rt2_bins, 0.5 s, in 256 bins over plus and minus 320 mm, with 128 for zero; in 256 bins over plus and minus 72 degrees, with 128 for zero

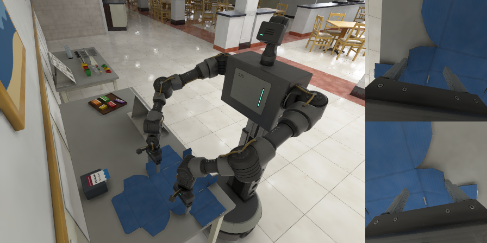R 590 -187 837, 10 4 -99, 4 -100 -3, 91. L 578 105 837, 11 -3 -99, 4 -100 3, 91. Base. Camera 866 530 1764, -44 -66 -62, -84 54 3

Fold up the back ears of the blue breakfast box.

0 128 121 113 128 128 128 47 128 136 113 128 128 128 45 128 128 128
